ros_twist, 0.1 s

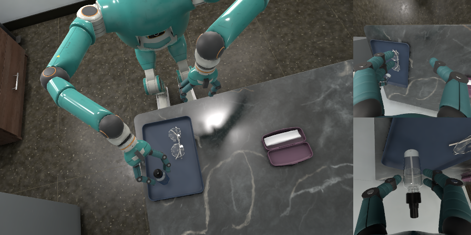R 776 -92 75, 57 36 -74, -53 85 1, 45, tips 0 -32 146, 12 30 147, -12 32 147. L 563 105 162, 0 -20 -98, 5 98 -20, 75, tips 0 46 146, 12 -45 147, -12 -45 146. Camera 980 51 893, -43 -4 -90, 21 97 -15

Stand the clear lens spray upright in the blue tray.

right_twist: {linear: {x: 0.000, y: 0.000, z: 0.000}, angular: {x: 0.00, y: 0.00, z: 0.00}}
right_gripper: {position: 0.057}
right_thumb: {thumb_x: 0.000, thumb_y: 0.000, thumb_z: 0.000}
right_index: {index_x: 0.000, index_y: 0.000, index_z: 0.000}
right_middle: {middle_x: 0.000, middle_y: 0.000, middle_z: 0.000}
left_twist: {linear: {x: 0.000, y: 0.000, z: 0.000}, angular: {x: 0.00, y: 0.00, z: 0.00}}
left_gripper: {position: 0.075}
left_thumb: {thumb_x: 0.000, thumb_y: 0.000, thumb_z: 0.000}
left_index: {index_x: 0.000, index_y: 0.000, index_z: 0.000}
left_middle: {middle_x: 0.000, middle_y: 0.000, middle_z: 0.000}
